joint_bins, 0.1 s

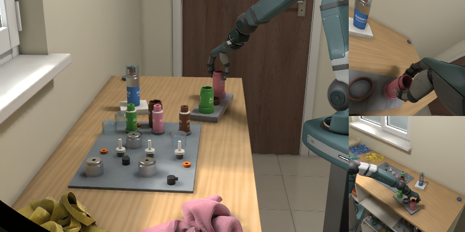R joints 77 9 115 18 0, 194 -502 906, 0 0 -100, 23 -97 0, 38, tips 15 20 124, 24 73 125, 6 73 125. Torso joints 473. Base. Camera 1145 991 1411, -42 -83 -35, -89 46 -1

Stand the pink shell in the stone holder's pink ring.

128 129 129 127 128 61 128 128 128 128 128 128 128 128 128 128 128 128 128
